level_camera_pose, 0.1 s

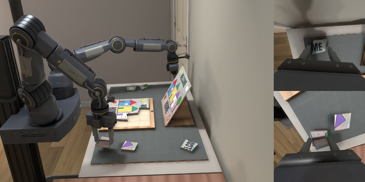R -171 631 988, 0 100 0, 94 0 -34, 57. L 205 648 1629, 15 99 -2, -16 0 -99, 60. Base. Camera 697, -2 39 92, 100 6 0
R457658497500600500594500466057 L551662657515599498484500401060 B500500500

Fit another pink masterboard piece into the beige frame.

R461657510500600500596500471054
